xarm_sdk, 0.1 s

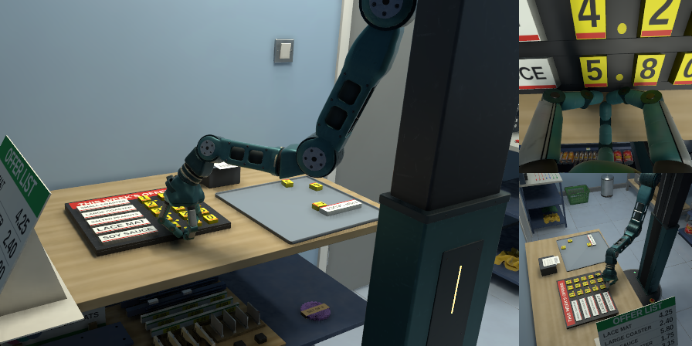R 419 272 796, -1 0 -100, -53 -85 1, 7, tips 0 -13 141, 9 5 141, -11 6 142. Base. Camera -673 781 1377, 79 -53 -32, -54 -84 5
arm.set_servo_cartesian([419.0, 271.9, 796.5, 179.5, 0.5, -32.3])
arm.set_gripper_position(40)
arm.move_thumb(0.0, -12.8, 141.2)
arm.move_index(8.8, 5.1, 140.6)
arm.move_middle(-10.7, 6.2, 142.0)
base.move(0.0, 0.0, 0.0)

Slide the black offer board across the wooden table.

arm.set_servo_cartesian([450.8, 277.8, 795.4, 180.0, 0.0, -33.1])
arm.set_gripper_position(275)
arm.move_thumb(0.0, -37.8, 151.2)
arm.move_index(28.8, 16.1, 150.6)
arm.move_middle(-28.7, 16.2, 151.0)
base.move(-0.1, 0.0, 0.0)
